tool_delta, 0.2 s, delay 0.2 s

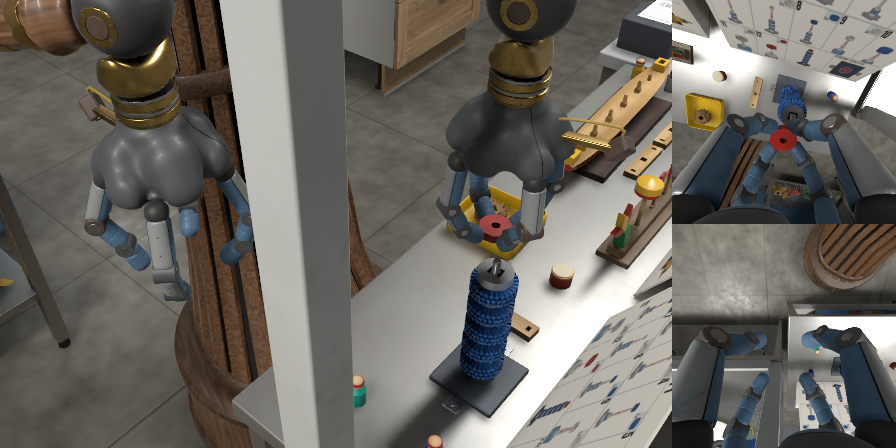R -182 536 563, 0 100 0, 100 0 5, 75, tips 0 -47 179, 48 0 179, 0 47 179, -48 0 179. L 170 566 630, 0 100 1, 30 1 -95, 30, tips 0 23 178, 25 0 178, 1 -26 178, -25 -1 178. Base. Camera 832, -2 66 75, 100 3 0

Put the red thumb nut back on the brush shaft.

R499500500501500500501t500500499i500501500m500501500r500500500 L498519501499499498485t500475484i462498474m498538475r537502475 B500500500
